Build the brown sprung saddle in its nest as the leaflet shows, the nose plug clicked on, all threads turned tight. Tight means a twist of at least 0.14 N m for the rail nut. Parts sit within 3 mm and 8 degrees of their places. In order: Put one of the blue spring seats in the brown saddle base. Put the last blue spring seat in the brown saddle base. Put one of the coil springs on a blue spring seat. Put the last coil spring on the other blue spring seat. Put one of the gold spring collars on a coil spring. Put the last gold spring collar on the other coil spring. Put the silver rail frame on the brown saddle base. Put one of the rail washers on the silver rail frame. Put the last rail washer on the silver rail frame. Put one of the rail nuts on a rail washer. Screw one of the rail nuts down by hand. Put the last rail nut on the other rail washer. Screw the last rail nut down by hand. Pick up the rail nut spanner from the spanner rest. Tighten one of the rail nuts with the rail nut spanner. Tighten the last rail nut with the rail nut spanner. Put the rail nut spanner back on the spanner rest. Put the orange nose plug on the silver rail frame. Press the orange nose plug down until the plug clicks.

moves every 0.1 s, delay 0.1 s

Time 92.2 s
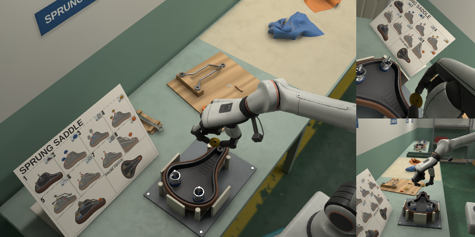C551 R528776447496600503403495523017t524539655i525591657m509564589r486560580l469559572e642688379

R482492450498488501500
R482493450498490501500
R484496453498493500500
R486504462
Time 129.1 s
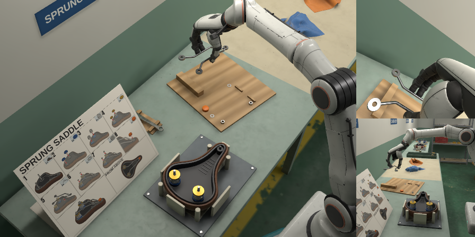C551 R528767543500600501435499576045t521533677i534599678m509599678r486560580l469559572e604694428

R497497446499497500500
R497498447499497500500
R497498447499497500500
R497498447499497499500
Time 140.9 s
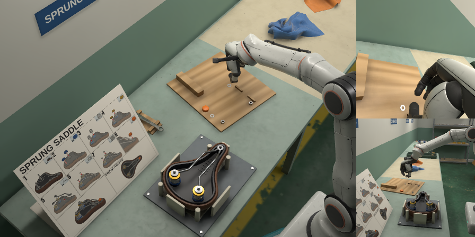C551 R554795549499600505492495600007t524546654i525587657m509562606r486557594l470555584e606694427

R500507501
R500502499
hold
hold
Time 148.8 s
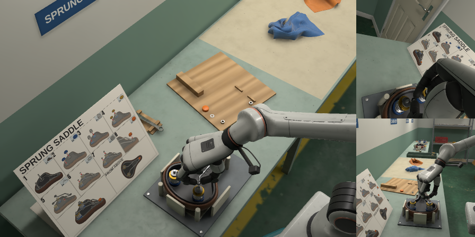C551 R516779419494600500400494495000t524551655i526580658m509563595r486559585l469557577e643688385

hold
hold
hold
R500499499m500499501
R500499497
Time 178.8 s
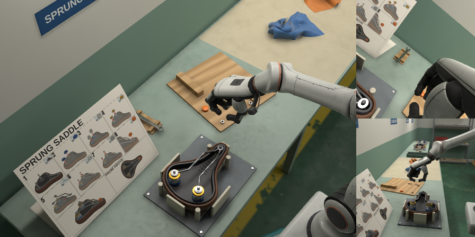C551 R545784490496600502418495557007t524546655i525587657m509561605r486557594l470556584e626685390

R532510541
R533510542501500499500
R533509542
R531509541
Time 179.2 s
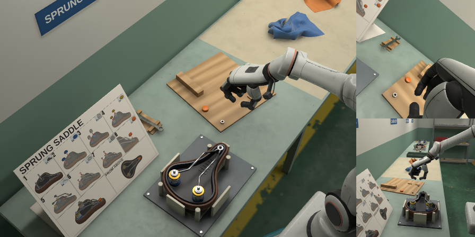C551 R559788508496600502418496557007t524546655i525587657m509561605r486557594l470556584e621686401

R530510539
R528513535
R521515526
R511515514
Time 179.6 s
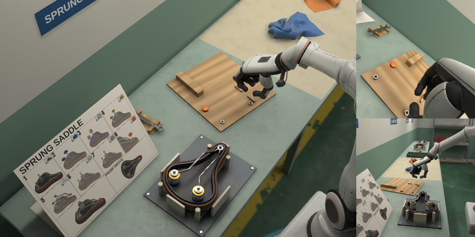C551 R571794523496600501418496557007t524546655i525587657m509561605r486557594l470556584e620688415

R504511505
R501505500
hold
hold
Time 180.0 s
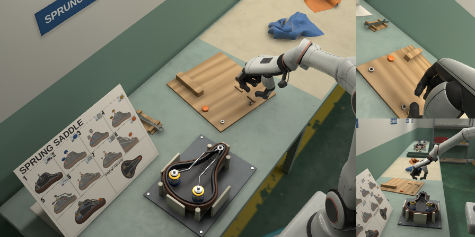C551 R572797525497600502418496557007t524546655i525587657m509561605r486557594l470556584e620688417

hold
hold
R500499499500499500500
hold
R500499499
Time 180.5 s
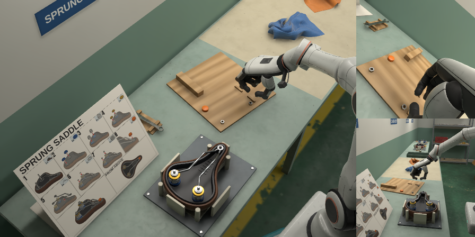C551 R572797525497600502418496557007t524546655i525587657m509561605r486557594l470556584e620688417

hold
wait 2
R500505499
R500511499500501500500
R500519499500502500500
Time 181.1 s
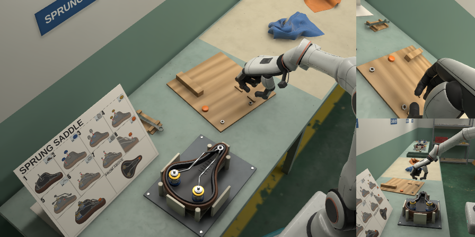C551 R572799525497600502418496557007t524546655i525587657m509561605r486557594l470556584e620689418

R500523500
R501524499500501500500
R501521499
R501514500
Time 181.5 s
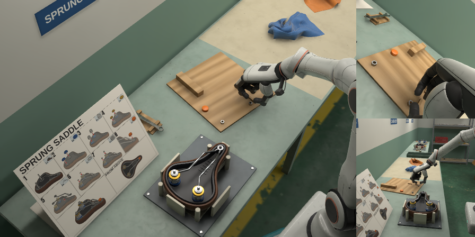C551 R572809525497600501419497558007t524546655i525587657m509561605r486557594l470556584e619690423

R500509500
R500504499
hold
Rt501500500
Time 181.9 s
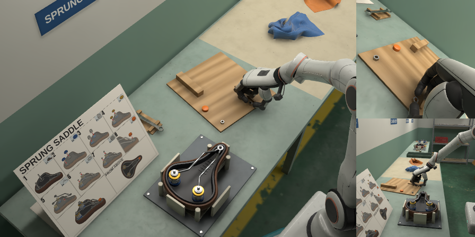C551 R572812525497600502419496558007t524546655i525587657m509561605r486557594l470556584e619691424

hold
hold
R500500499
R500501499
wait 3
Rt500505500i500495500
R500502499
hold
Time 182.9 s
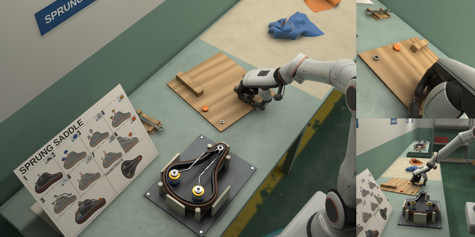C551 R572812525497600502419496559003t525549654i525586657m509561605r486557594l470556584e619691424

R501501499t500503500i501495500
R501501499500500500500
R501502499t500498500i500498500
Rt500500499i500499499m500501499r500500499
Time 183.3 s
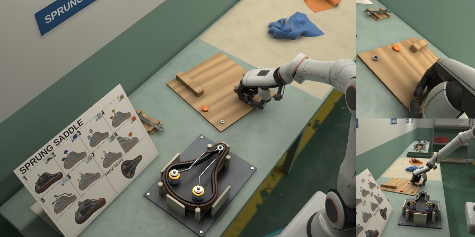C551 R572812525496600502419496559000t525551655i526583657m509561605r486557594l470556584e619691424

Rm500500496r500500496l501500497
Rt500502499i500498499m500499495
Rm500500495r500500496l501501496
Rm500500496r500500496l500501497
Rm500501496r500501496l500501497
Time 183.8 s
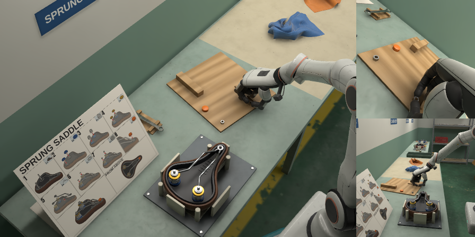C551 R572812525497600502419496559000t524551654i526583656m509561600r486557589l470556580e619691424

Rm500501497r500501497l500501498
R501499499
R501496499
R501489499m500500499r500501499l501500499
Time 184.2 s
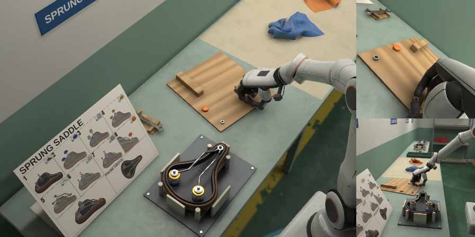C551 R572812525497600502419496559000t524551654i526582656m509563596r486558586l469558578e619691424

R501480499
R501481499
R500490500
R500498500
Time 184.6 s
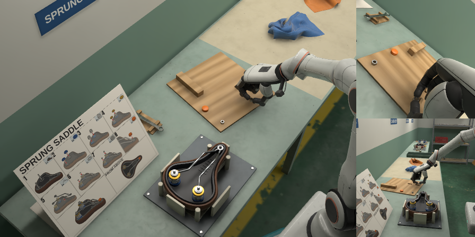C551 R573806525497600502419496559000t524551654i526582656m509562595r486559585l470558577e619689420

hold
hold
R500492499
R500484499
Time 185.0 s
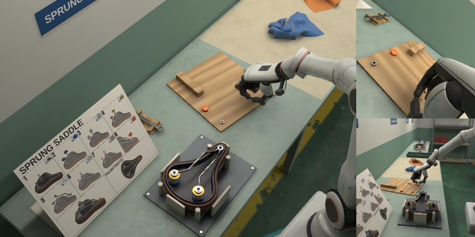C551 R572805525497600502419496559000t524551654i526582656m509562595r486559585l470558577e619689420

R499473497
R497466493
R491465481500498500500
R485469469500495500500
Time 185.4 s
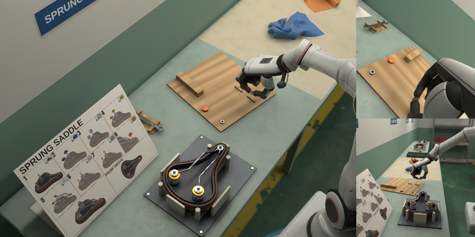C551 R571793523496600503419496558000t524551654i526582656m509562595r486559585l470558577e620688415

R481479460500493499500
R477487455499492500500t501502500
R476492452499491500500
R476493452499490500500
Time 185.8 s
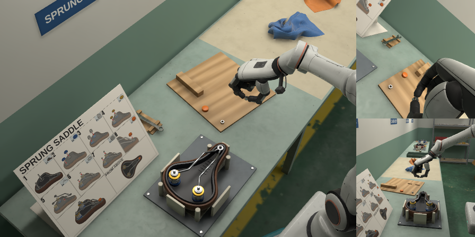C551 R561784503497600503412496548000t525551654i526582656m509562595r486559585l470558577e623685397

R476493452499490500500i500498500
R476493452499491501500
R476493452499491501500
R476493452498491500500
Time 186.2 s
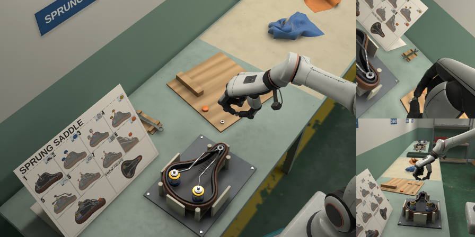C551 R550781482496600503407496536000t525552654i526582657m509562595r486559585l470558577e628686385

R476493452498490500500
R476493453499490501500
R476493453499491501500
R477493452498491500500
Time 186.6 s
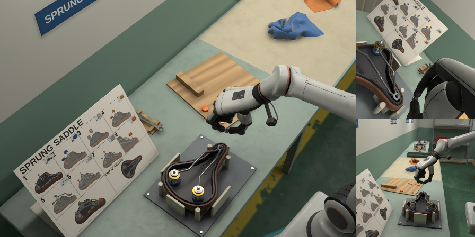C551 R540778464496600502403496524000t525552654i526582657m509562595r486559585l470558577e633687380

R476492452498490500500
R476493453499490501500
R476493453499491501500
R477493453498491501500
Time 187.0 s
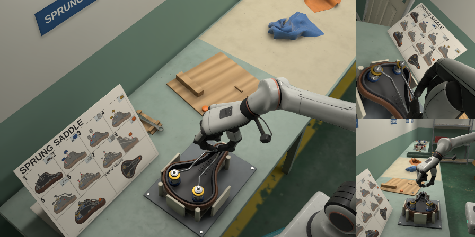C551 R528775441497600502400497509000t525552654i526582657m509562595r486559585l470558577e642688379

R477494454498492501500
R477497456499494501500
R481505464
R487513473
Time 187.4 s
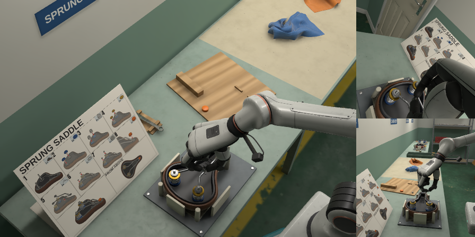C551 R518774422497600501400497500000t525552654i526582657m509562595r486559585l470558577e645688383

R493516486
R498514495
R500508500
hold
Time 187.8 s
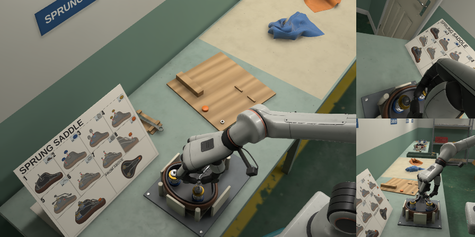C551 R516780419496600500400496500000t525552654i526582657m509562595r486559585l470558577e644688385

hold
hold
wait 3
R500500501
R500500501500499500500
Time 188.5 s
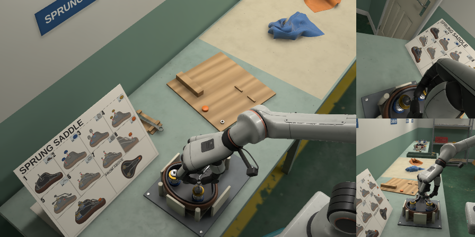C551 R516780419496600500400496500000t525552654i526582657m509562595r486559585l470558577e643688385

hold
hold
hold
R501500498
R501500496t500502499i501497498
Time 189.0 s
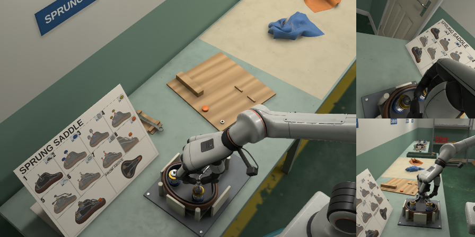C551 R516780419496600500400496499000t525552654i526582657m509562595r486559585l470558577e643688385

R500499494
R500499494
R500500496
R500502498
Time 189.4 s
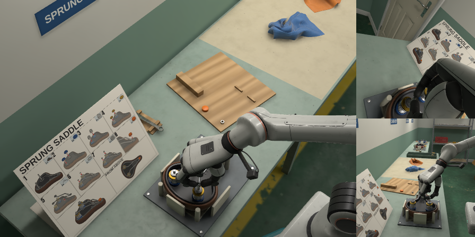C551 R516780416496600500400496499000t525551654i526582656m509562595r486559585l470558577e644688385

R500504500
R501505500
R501504501
R501504500
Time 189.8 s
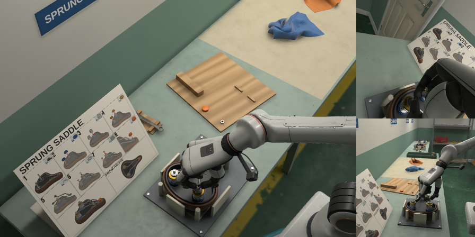C551 R516782416496600500400496499000t525551654i526582656m509562595r486559585l470558577e644688385

R501504500
R500504500
R500503501
Ri500499500
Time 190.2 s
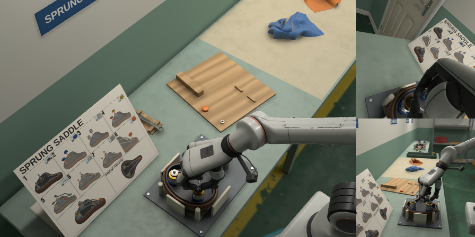C551 R516783416496600500400496499000t525552654i526581655m509562595r486559585l470558577e643688386

R501499500
hold
hold
R500500501
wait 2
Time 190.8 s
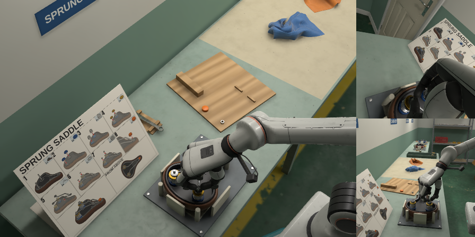C551 R516783416496600500400496499000t525552654i526581656m509562595r486559585l470558577e643688386

hold
R501502500
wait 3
Rt500500499i500500499m500500502r500500502l500500501
Rt500496500i500504500m500500503r500500503l500500503
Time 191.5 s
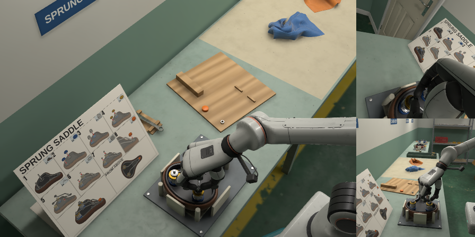C551 R516783416496600500400496499000t525552653i526582656m509562596r486559586l470558577e643688386

Rt498495500i501504500m500500504r500499504l500499503
Rt494498500i506502500m500500504r500499504l501499503
Rt489502500i510498500m500500504l501500503
Rt488506500i512494500r500500503
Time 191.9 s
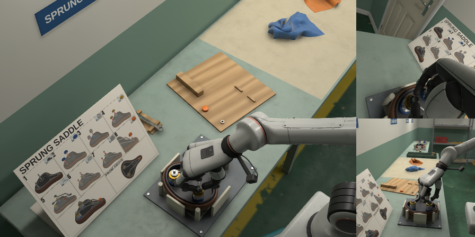C551 R516784416496600500400496499003t518549653i532585656m509562601r486558590l470557581e643688386

Rt492507500i507494500m500500502l500500502
Rt498506500i502494500m500501502r500500502
Rt503506500i497495499
Rt505505500i496495499m500500502l501500501
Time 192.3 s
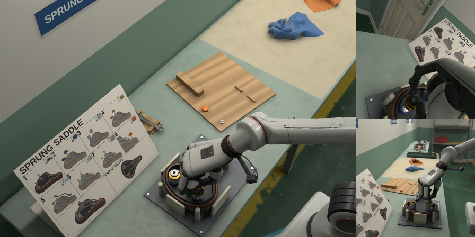C551 R516784416496600500400496499000t511556654i539578656m509563603r487558593l470557583e643688386

Rr500500501
R500500500t504502499i497498499
Rt505501499i497499499l500500501
Rt507500499i496500499r500500501
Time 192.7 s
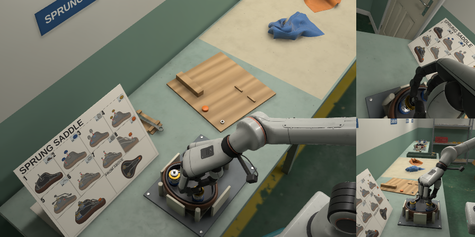C551 R516784416496600500400496499000t514556654i535577656m509562605r487558594l470557584e643688386

Rt507500498i495500498
Rt508501498i494500498m500501501
Rt508502498i495499498
Rt508503499i496498499
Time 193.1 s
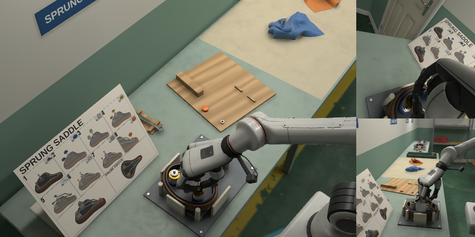C551 R516784416496600500400496499000t519553654i529581656m509563605r487558595l470557585e643688386

Rt507503499
Rt504499500i499501500
Rt502496499i499504499
Ri499505499
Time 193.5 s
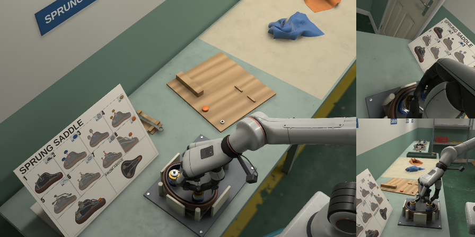C551 R516784416496600500400496499002t526550654i526583656m509563606r487558595l470557585e643688386

Rt496497500i503503500
Rt490501500i509499500
Rt486505500i513495500
Rt488507500i510494500
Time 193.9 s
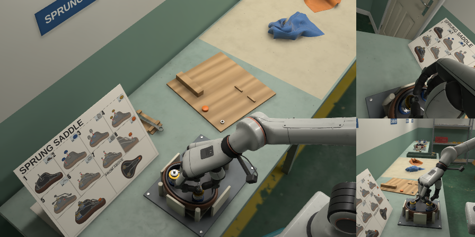C551 R516784416496600500400496499003t516550654i535584656m509563606r487558595l470557585e643688386

Rt494507500i504494500
Rt501506499i499494499
Rt505506499i496494499
Ri496496499
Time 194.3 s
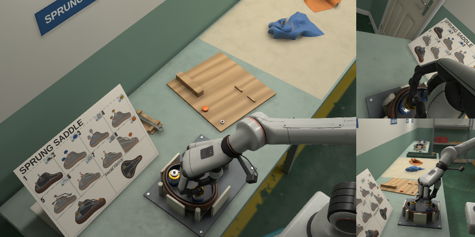C551 R516784416496600500400496499000t512557653i537576655m509563606r487558595l470557585e643688386

Rt504502500
Rt505501499i497499499
Rt506501499i497500499
Rt507500499i495500499
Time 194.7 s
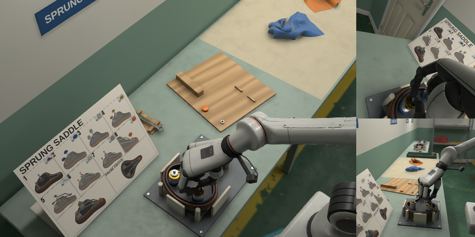C551 R516784416496600500400496499000t514556654i535577656m509563606r487558595l470557585e643688386

Rt508500499i495500499
Rt509501498i495499498
Rt508502498i495498498
Rt507503498
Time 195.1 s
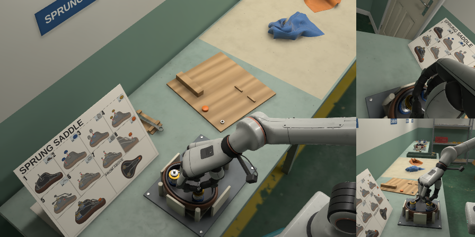C551 R516784416496600500400496499000t521552654i529581656m509563606r487558595l470557585e643688386

Rt504500500i498501500
Rt502498500i499503500
Rt501496500i499505500
Rt498496500i501504500
